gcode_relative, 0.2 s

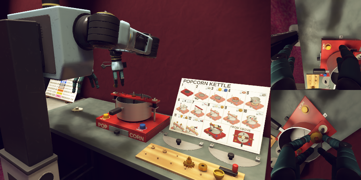R 465 39 1051, 4 -7 -100, 71 70 -2, 25, tips 19 -19 131, 19 22 131, -19 11 129, -19 -13 129. L 286 119 1052, 0 0 -100, 100 0 0, 112, tips 19 66 131, 19 -66 131, -19 -66 131, -19 66 131. Base. Camera -400 -687 1301, 79 56 -25, 57 -82 -1

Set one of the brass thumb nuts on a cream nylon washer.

T1 G91 G1 X4.0 Y6.4 Z-12.0 A0.0 B0.0 C0.0 S10.4
